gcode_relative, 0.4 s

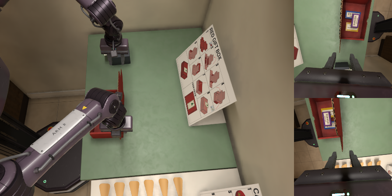R 527 -135 240, -3 9 -100, 100 -7 -4, 40. L 530 179 259, -4 -7 -100, -100 7 3, 42. Base. Camera 615 -415 1055, 4 45 -89, 100 -9 0

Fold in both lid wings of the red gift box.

T1 G91 G1 X-0.4 Y0.0 Z0.2 A0.1 B0.1 C0.0 S39.7
T2 G91 G1 X17.3 Y-3.5 Z-13.3 A-0.3 B0.3 C0.0 S39.4
